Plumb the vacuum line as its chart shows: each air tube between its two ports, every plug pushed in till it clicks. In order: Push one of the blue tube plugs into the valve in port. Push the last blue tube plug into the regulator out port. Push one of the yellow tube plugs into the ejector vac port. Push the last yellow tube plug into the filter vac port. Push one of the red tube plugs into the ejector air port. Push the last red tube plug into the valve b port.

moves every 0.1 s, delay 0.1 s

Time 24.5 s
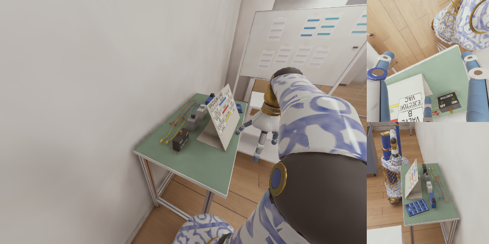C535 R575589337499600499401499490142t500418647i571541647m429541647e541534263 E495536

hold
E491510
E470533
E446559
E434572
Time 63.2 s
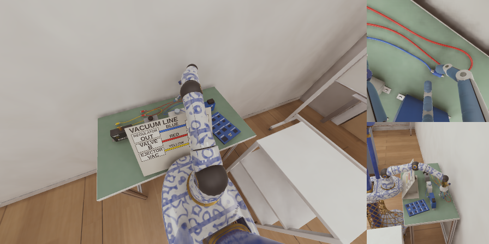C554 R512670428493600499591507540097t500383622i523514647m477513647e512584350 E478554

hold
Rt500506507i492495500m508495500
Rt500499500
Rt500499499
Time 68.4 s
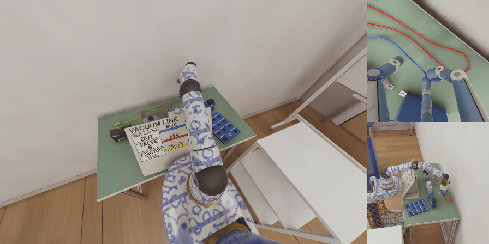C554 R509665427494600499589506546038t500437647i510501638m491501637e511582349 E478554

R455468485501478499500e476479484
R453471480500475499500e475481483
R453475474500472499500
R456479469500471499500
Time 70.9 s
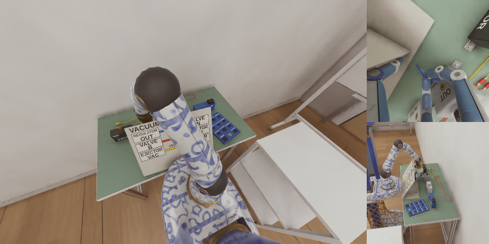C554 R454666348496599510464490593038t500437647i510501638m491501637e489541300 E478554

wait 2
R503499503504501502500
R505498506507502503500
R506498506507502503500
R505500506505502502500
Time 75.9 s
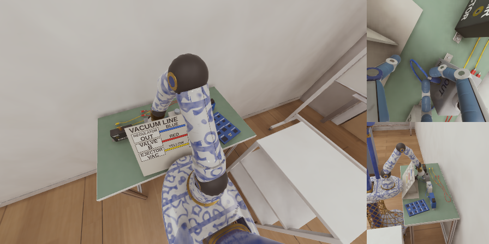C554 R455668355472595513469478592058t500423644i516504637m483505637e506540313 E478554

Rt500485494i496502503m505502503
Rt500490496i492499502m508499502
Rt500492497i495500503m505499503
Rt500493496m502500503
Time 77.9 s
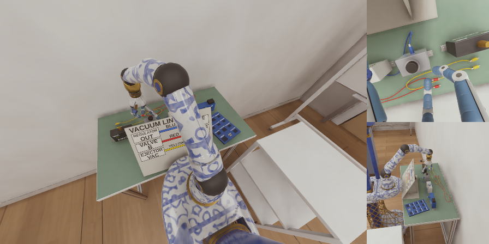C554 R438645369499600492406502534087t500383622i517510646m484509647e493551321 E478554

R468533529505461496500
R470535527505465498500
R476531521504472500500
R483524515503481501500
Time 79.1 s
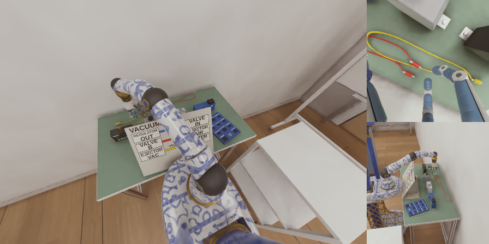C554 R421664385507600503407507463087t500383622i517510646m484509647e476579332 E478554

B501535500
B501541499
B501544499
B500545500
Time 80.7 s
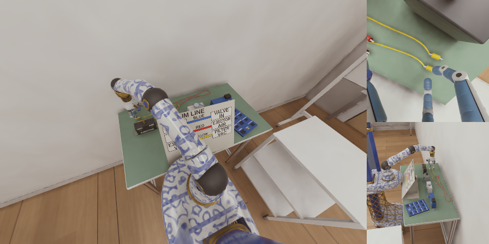C554 R421664385507600503407507463087t500383622i517510646m484509647e477579332 E478554

R507502495500497500500
R514505491500494500500
R517509489500492500500
R514514491500493500500
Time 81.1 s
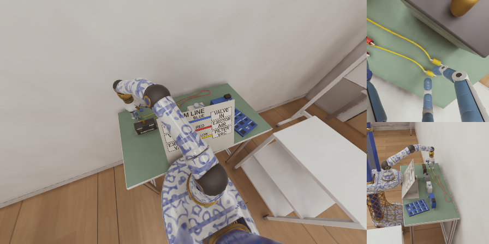C554 R425666383506600503410507458087t500383622i517510646m484509647e479575332 E478554

R510517494499495500500
R507517496
R503514498500499500500
R501509499
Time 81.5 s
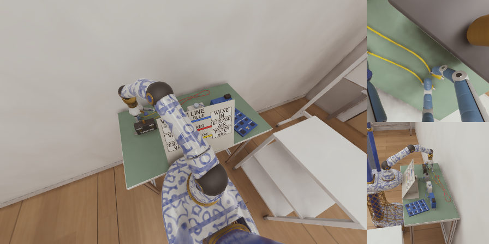C554 R429673380506600503412507452087t500383622i517510646m484509647e482572332 E478554

R500504500
R500501500
hold
hold
Ri492495500m508496500
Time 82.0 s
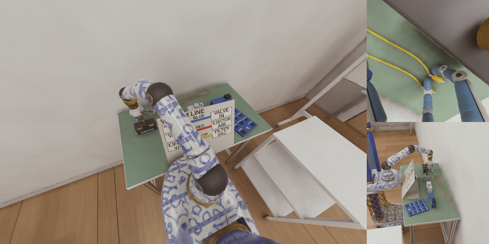C554 R429674380506600503412507452087t500383622i517510646m484509647e482573332 E478554

hold
Ri493496500m507496500
hold
Ri497499500m503498499
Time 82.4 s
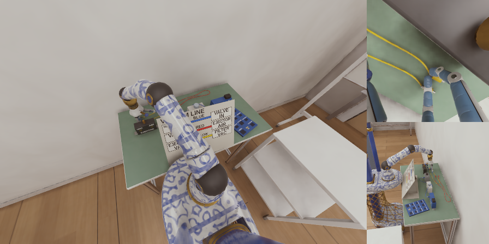C554 R429674380506600503412507452077t500383622i510506647m490506647e482573332 E478554

Ri496498499m504498498
Ri494498499m505497498
Ri493498497m506497497
Rm506498497
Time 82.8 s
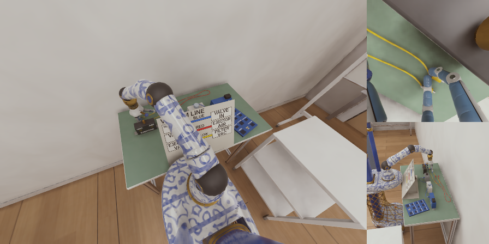C554 R429674380506600503412507452075t500383622i509505648m491504647e482573332 E478554

Ri493499495m507500497
hold
hold
R501493500t500514513i496498495m505498494
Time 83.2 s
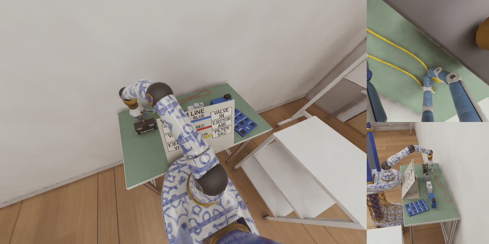C554 R429674380506600504412507452073t500383622i507504645m492504646e482573332 E478554

R500488500t500540524i493496487m508496486
R500490500t500538522
hold
R500499500t500514503
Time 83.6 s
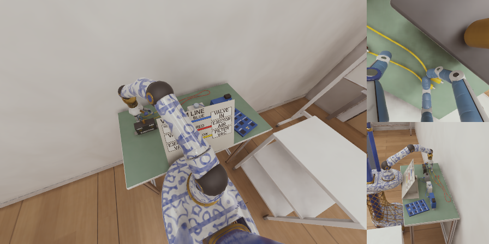C554 R429671380506600504412507452050t500419645i509501638m491501639e482572332 E478554

Rt500514501
Rt500513500
Rt500510500
Rt500504500
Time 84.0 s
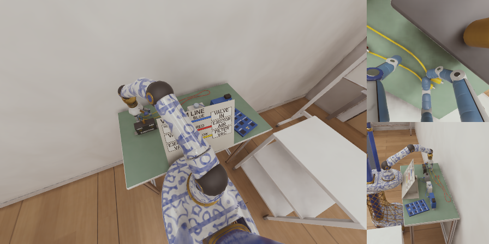C554 R429671380506600503412507452038t500436647i509501638m491501638e482572332 E478554

Rt500501500
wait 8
R505487503499504500500
R511475505498511500500
R524466505498523500500
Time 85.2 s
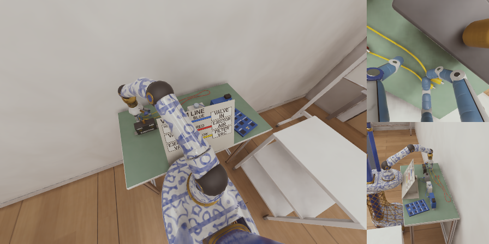C554 R430669380506600503412507454037t500437647i508501637m492501637e483571332 E478554

R537464502497533500500
R547468492497538501500
R552475482498540502500
R548483470499541502500
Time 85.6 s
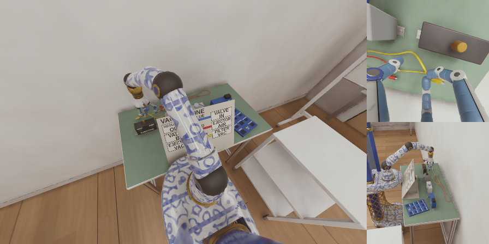C554 R446654379505600497400505501037t500437647i508501637m492501637e496554325 E478554

R541489461499543502500
R523496452500543502500
R507502446501543502500
R492508443501542502500
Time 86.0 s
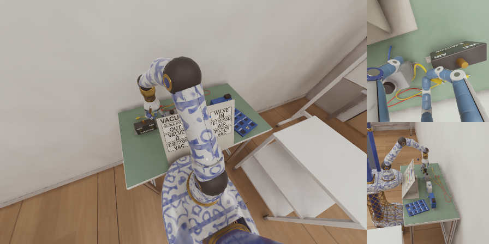C554 R459650362499600497420501560037t500437647i508501637m492501637e503540309 E478554

R479514447502537501500
R467520459502527500500
R458525470502518500500
R459524484502509500500
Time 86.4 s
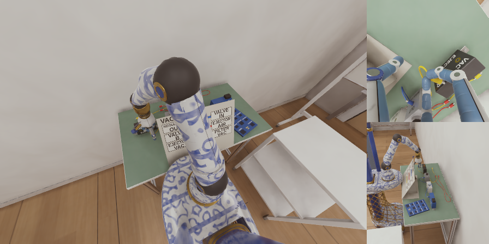C554 R449657343498600502456498590037t500437647i508501637m492501637e494539302 E478554

R466520493502504500500
R476513498502501501500
R485508500
R493503501
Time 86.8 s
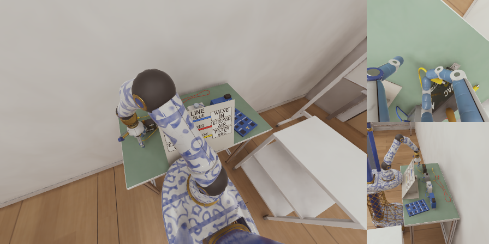C554 R437664339499600504462496592037t500437647i508501637m492501637e486544303 E478554

hold
hold
hold
hold
hold
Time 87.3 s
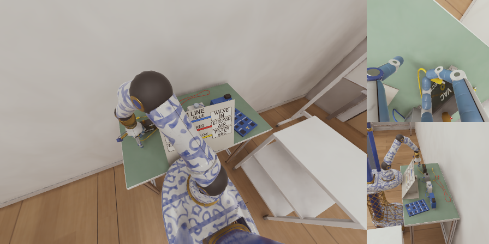C554 R435665340498600505462495592037t500437647i508501637m492501637e485545303 E478554

hold
R502499503495504498500
R504499507491507497500
R504500509492507497500
R505502507494505498500
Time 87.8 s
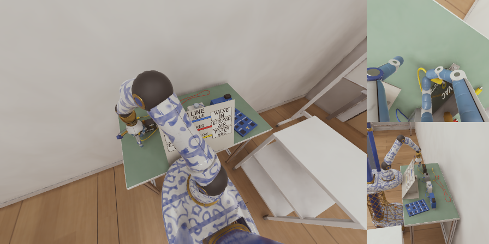C554 R436665341501600496468505595037t500437647i508501637m492501637e484547307 E478554

R504504506
R503505506
R501503506501500500500
R499501504503499501500
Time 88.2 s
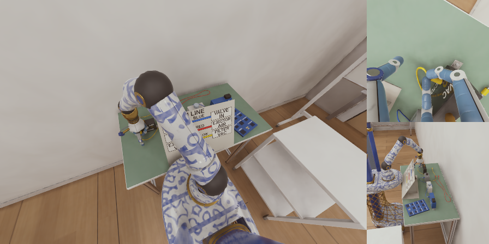C554 R437667344502600493470507595037t500437647i508501637m492501637e484549310 E478554

R497500505507498502500
R496500507509498503500
R496500508510498504500
R496500509509499503500
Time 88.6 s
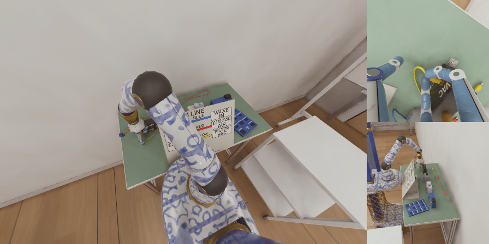C554 R436667346499600502468497595037t500437647i508497636m491498636e484548308 E478554

R497500510506499502500
R496500511
R497500510
Ri492506498m508506498
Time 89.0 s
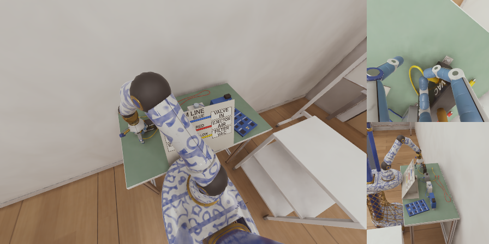C554 R435667349497600509467490594039t500437647i508494635m491495635e483547306 E478554

R499499501500501500500
R501499497499501500500
R503499494497501499500
R503499493496501499500t500501500i492503497m509503497
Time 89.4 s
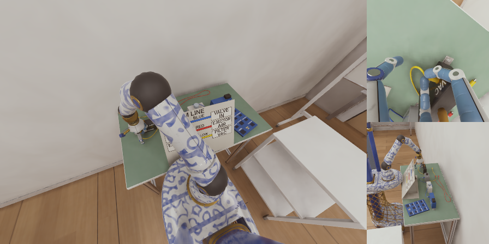C554 R436667348497600508468491594038t500437647i508498636m491498636e483547306 E478554

R502499495497500499500
hold
hold
R501500498
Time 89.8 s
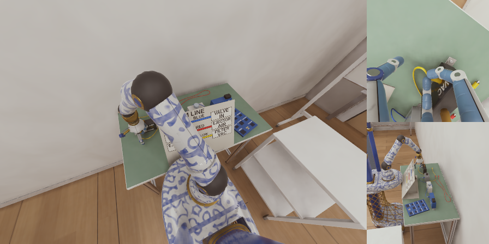C554 R436667346498600505468495595037t500438647i509502638m492502638e484547306 E478554

Rt500493500i509505502m491505502
Rt500492500i508505499m492505499
Rt500482496
Rt500475491i511506502m490506502
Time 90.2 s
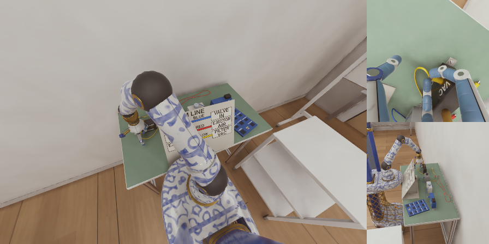C554 R437667346498600505468495595050t500431647i514505637m486506637e484547306 E478554

Rt500477491i503503505m497503505
Rt500484493i496500503m503500503
Rt500490495i493498502m506498502
Rt500492497i495499503m504499503
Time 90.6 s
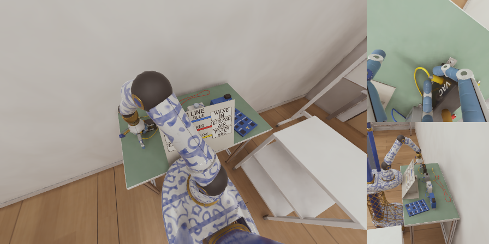C554 R437667346498600505468495595072t500405637i517508641m483509641e484547306 E478554

Rt500494497i499500503
Rt500494497i501501504m499501504
Rt500493496i502502503m498501503
hold
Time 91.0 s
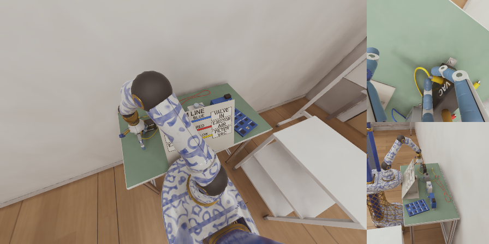C554 R437667346498600505468495595077t500396633i516509645m484509645e484547306 E478554

Rt500494496i501501501
R500498499t500493495
R500488498t500493494
R500475496500498499500t500493493
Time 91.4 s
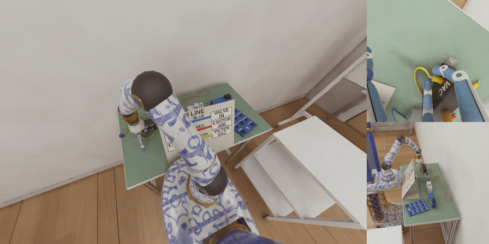C554 R437665345498600505468495595085t500387627i517510646m483510646e485546305 E478554

R497462497501490498500t500496496
R490455502501481497500t500497497
R483464516501471496500
R479479530500463495500t500501500
